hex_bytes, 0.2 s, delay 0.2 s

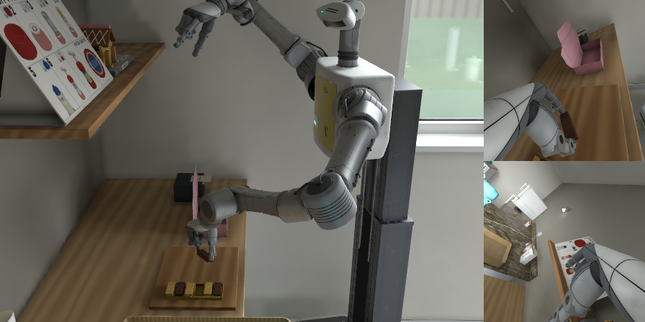R -150 274 1522, -44 87 -21, -40 -40 -83, 68, tips 9 -6 134, 17 108 136, 7 47 80, -10 44 72. L -115 860 1412, 4 100 2, 62 -1 -79, 35, tips 13 -15 134, 16 -84 136, 7 -49 67, -12 -47 60. Base. Camera 1784, 0 37 93, 100 1 0

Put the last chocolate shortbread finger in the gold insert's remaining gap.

8008008008008008005908008008008008008008008008008008008007279808637BC781AD6D03800800800800800800800800800800800800800800800
